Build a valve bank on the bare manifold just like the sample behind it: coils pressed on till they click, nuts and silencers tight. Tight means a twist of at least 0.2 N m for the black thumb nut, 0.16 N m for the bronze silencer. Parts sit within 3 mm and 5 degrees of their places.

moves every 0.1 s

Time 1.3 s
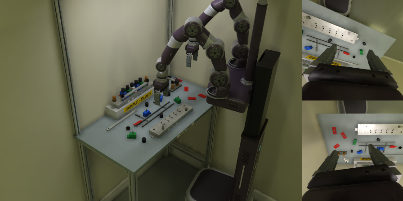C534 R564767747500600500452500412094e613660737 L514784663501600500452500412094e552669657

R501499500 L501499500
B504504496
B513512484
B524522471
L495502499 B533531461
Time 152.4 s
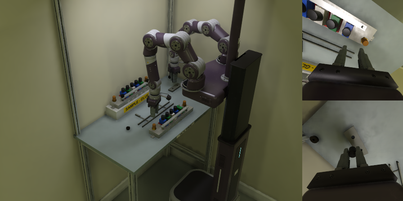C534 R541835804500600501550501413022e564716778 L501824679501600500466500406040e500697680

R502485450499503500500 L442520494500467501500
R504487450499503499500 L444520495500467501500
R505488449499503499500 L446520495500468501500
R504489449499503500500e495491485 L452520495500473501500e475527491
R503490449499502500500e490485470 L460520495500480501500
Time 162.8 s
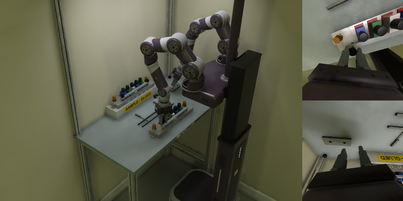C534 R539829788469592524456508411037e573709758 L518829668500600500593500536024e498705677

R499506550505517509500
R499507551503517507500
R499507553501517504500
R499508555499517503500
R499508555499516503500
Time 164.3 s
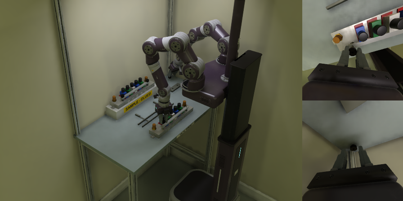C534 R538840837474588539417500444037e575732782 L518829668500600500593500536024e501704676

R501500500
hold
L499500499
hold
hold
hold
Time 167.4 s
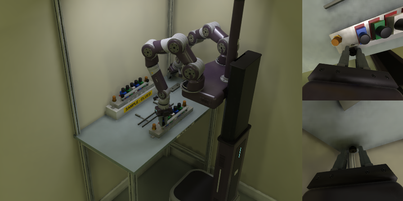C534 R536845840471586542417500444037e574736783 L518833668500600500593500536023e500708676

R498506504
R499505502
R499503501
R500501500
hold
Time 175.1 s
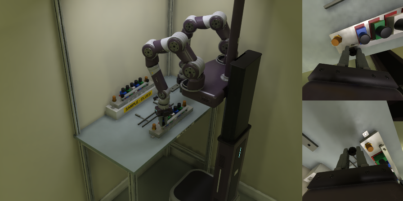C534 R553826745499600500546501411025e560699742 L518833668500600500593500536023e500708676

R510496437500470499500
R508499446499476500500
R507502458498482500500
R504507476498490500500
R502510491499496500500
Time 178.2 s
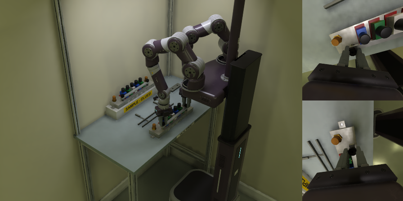C534 R556833718500600500578500437025e556705718 L518833668500600500593500536023e500708677

R500499500500500500510
R500499500500500500506
hold
hold
R502500500
R503500501
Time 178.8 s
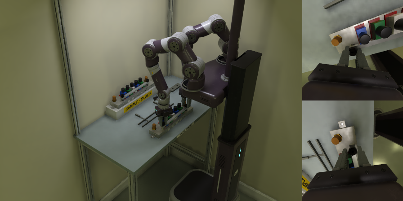C534 R556833718500600500578500437031e556705718 L518833668500600500593500536023e500708677

hold
R502499501
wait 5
R501500500
hold
hold
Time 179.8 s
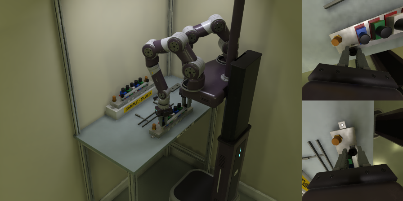C534 R556833719500600500578500437031e556706718 L518833668500600500593500536023e500708677

R502499500500478500500
R502499500500456500500
R501500500499450500500
R501500500499450500500
R501499501500449501500
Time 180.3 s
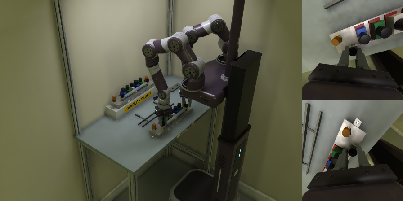C534 R556833719500600500599500514031e556706718 L518833668500600500593500536023e500708677

R501499500500449501500
R501499500500449500500
R501499500500449500500
R501500500500450500500
R501500500500457500469 L501499500500503500500
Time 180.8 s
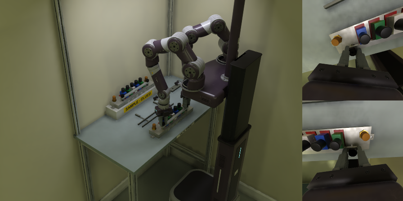C534 R556833719500600500545500589028e556706718 L518833668500600500594500535023e500708677

R501499500500493500500 L501499500500520500500
R501499500500531500500 L501499500500539500500
R501499500500548501500 L501499500500546500500
R501499500500552501500 L501499500500547501500
R501499500500552500500 L501499500500547501500
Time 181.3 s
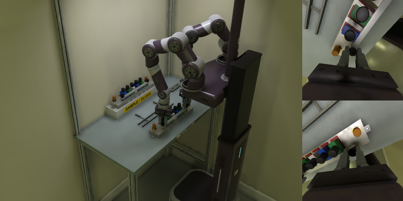C534 R556833719500600500590500544024e556706718 L518833668500600500592500461023e500708676

R501499500501551500500 L501499500499547501500
R501499500501551500500 L501499500499547501500
R501499500500551500500 L501499500500547501500
R500499500500550500500 L500499500500547500500
R500499500500550500500 L500499500500548500500
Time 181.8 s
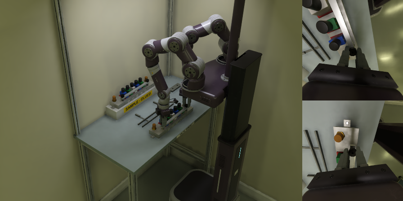C534 R556833719500600500587500450023e556706718 L518833668500600500526500403023e500708676

R500499500500551500500 L500499500500548501500
R500499500501551500500 L500499500499547501500
R500499500501551500500 L500499500499547501500
R500499500500551500500 L500499500500547501500
R500499500500551501500 L500499500499548501500
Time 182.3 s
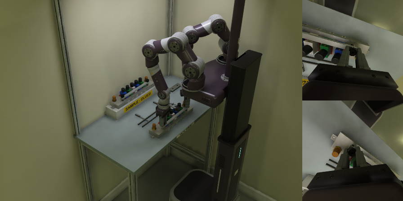C534 R556833719500600500506500400023e557706718 L518833668500600500439500421023e500708676

R500499500501551501500 L500499501499548501500
R500499500501551500500 L501499501500547501500
R500499500500551500500 L501499501500547501500
R500499500500551500500 L501499501499548501500
R500499501501551500500 L501499501499548501500
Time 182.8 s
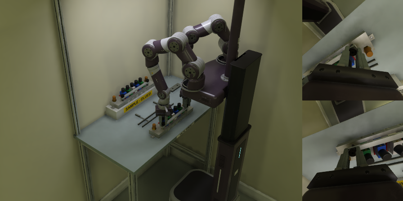C534 R556833719500600500420500440023e557706718 L518833668501600500400501501023e500708676

R500499501501551500500 L501499501500547501500
R500499501501551500500 L501499501500547501500
R500499501501551500500 L501499501500547501500
R500499501501551500500 L501499501500547501500
R500499501501551501500 L501499501500548501500
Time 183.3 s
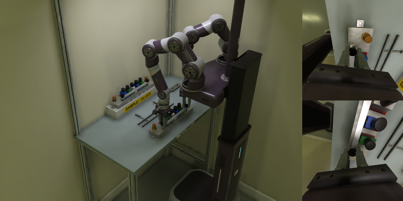C534 R556833719500600500406500533023e557706718 L518833668500600500439500579023e500708677

R500499501501551501500e498500499 L501499501500548501500
R501499501501551500500 L501499500500547501500
R501499501501548500500 L501499500500544501500
R501499501501530500500 L501499500500527501500
L501499500500509501500
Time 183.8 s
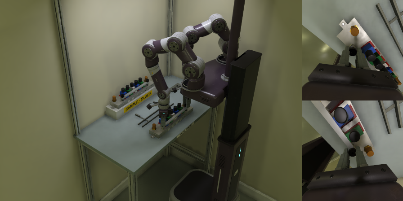C534 R556833719500600499454501589023e557706719 L518833668500600500505500600023e500708677

hold
hold
R501499500500500500500
hold
hold
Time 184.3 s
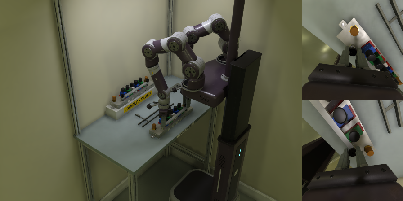C534 R556833719500600499455501589023e557706718 L518833668500600500505500600023e500708676

hold
R501499501500477501510 L501499500500478500510
R501499501500456501508 L501499500500456500508
R501499501500449500500 L501499500500450500500
R501500500500448500500 L501499501501449500500
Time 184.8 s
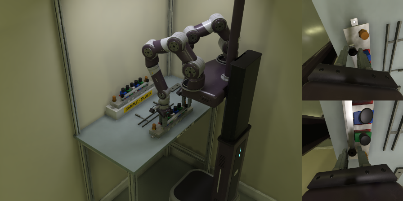C534 R556833719500600500411500545031e558706719 L518833668500600500446500584031e500708676

R502500500500449500500 L501499501501449500500
R502499500500449500500 L502499500500449500500
R501499500500449500500 L502499500500449500500
R501499500500449500500 L501499500500449500500
R501499500500449500500 L501499500500449500500
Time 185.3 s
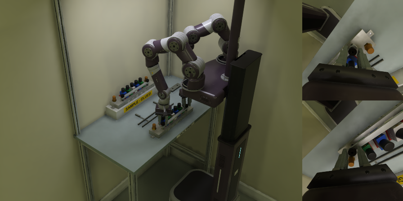C534 R556833719500600500413500451031e558706718 L518833668500600500400500501031e500708677

R501499500500449500500 L501499500501449500500
R502500500499449500500 L501499500501449500500
R501500500499449500500 L501499500501449499500
R501499500500450500500 L501499500501449499500
R501499500500450500500 L501499500500449500500
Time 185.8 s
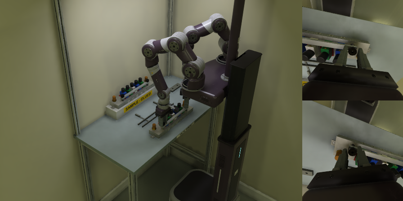C534 R556833719500600500493500400031e558706719 L518833668500600500444500417031e500708676

R502499500500449500500e499500499 L502499500500449500500
R502499500500449500500 L502499500500449500500
R501500500500449500500 L501500500501449500500
R501500500500449500500 L501500500501449500500
R501499500500449500500 L501499500500450500500
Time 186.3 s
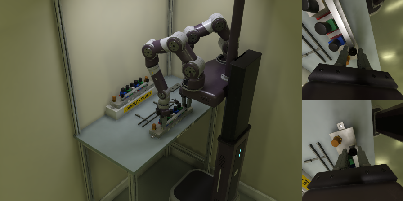C534 R556833719500600500579500439031e558706719 L518833668500600500538500408031e500709677

R501499500500449500500 L501498500500449500500
R501499500500449500500 L501499500501449500500
R502499500500449500500 L501499500501449500500
R502499500500449500500 L501499500501449500500
R501500500499449500500 L502499500500449500500
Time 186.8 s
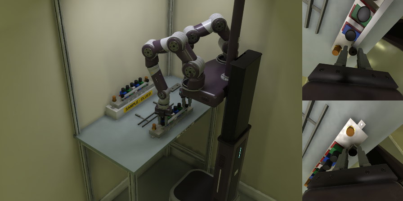C534 R556833719500600500595500532031e558705718 L518833668500600500598500481031e500708676

R501500500499449500500 L502499500500449500500
R501499500500449501500 L501499501500449500500
R501499500500450501500 L501499500501449500500
R501499500500457500469 L501499500501457500469
R501499500500493500500 L501499500500493500500
